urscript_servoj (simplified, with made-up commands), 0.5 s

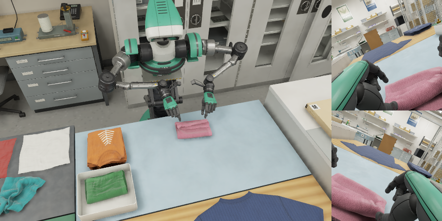R joints 103 36 -107 131 10 -77 115, 492 24 886, 44 30 -85, 88 1 47, 28, tips 15 17 124, 15 77 126, 7 44 74, -10 40 66, -21 39 59. L joints 63 84 -70 142 7 -45 95, 494 182 885, 45 -28 -85, -89 -2 -46, 28, tips 15 -17 125, 15 -76 125, 7 -43 74, -10 -40 66, -22 -39 59. Torso joints 175. Base. Camera 1577 -233 2077, -69 11 -71, 17 99 -1
right: servoj([1.7895, 0.6235, -1.8732, 2.2916, 0.1745, -1.3503, 2.0102])
right: rq_move(181)
right: set_thumb([0.015, 0.017, 0.124])
right: set_index([0.015, 0.077, 0.126])
right: set_middle([0.007, 0.044, 0.074])
right: set_ring([-0.010, 0.040, 0.066])
right: set_little([-0.021, 0.039, 0.059])
left: servoj([1.1046, 1.4656, -1.2280, 2.4727, 0.1216, -0.7922, 1.6553])
left: rq_move(182)
left: set_thumb([0.015, -0.017, 0.125])
left: set_index([0.015, -0.076, 0.125])
left: set_middle([0.007, -0.043, 0.074])
left: set_ring([-0.010, -0.040, 0.066])
left: set_little([-0.022, -0.039, 0.059])
set_torso([0.175])
set_base([0.000, 0.000, 0.0000])

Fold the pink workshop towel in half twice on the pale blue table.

right: servoj([1.8500, 0.6255, -1.7835, 2.1994, 0.5438, -1.2410, 1.8925])
right: rq_move(163)
right: set_thumb([0.015, 0.013, 0.124])
right: set_index([0.015, 0.080, 0.126])
right: set_ring([-0.010, 0.041, 0.066])
left: servoj([1.2464, 1.3790, -1.1909, 2.3629, 0.6419, -0.8800, 1.3373])
left: rq_move(164)
left: set_thumb([0.015, -0.013, 0.125])
left: set_index([0.015, -0.081, 0.125])
left: set_little([-0.021, -0.039, 0.059])
